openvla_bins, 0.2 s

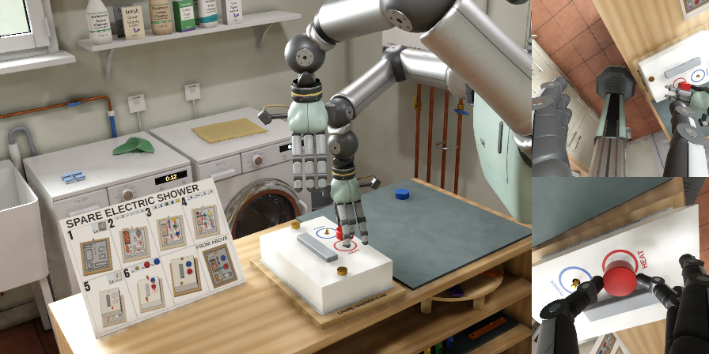R 208 134 1605, 7 93 36, 23 33 -91, 39, tips 0 -30 144, 23 80 145, 0 27 146, -23 78 145. L 89 -16 1233, 7 92 38, 5 -38 92, 126, tips 0 76 145, 23 -74 147, 0 -74 147, -23 -74 147. Base. Camera 903, -6 -92 -38

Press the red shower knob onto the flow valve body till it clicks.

126 128 128 128 128 128 50 128 128 128 128 128 128 128 128 128 128 128 128 128 128 128 128 128 128 255 128 128 128 128 128 128 128 128 128 128 128 128 128 128 128
